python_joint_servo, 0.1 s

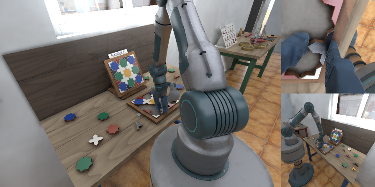R joints 11 42 122 -14 29 -107, 407 -106 37, -23 -8 -97, -91 -32 25, 33. Torso joints 245. Base. Camera -172 272 611, 78 -31 -55, -40 -92 -4
arm.servo_j([0.198, 0.728, 2.134, -0.249, 0.509, -1.874])
arm.gripper.move(0.033)
torso.move(0.245)
base.move(0.000, 0.000, 0.000)

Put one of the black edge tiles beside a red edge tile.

arm.servo_j([0.199, 0.731, 2.136, -0.252, 0.501, -1.872])
arm.gripper.move(0.023)
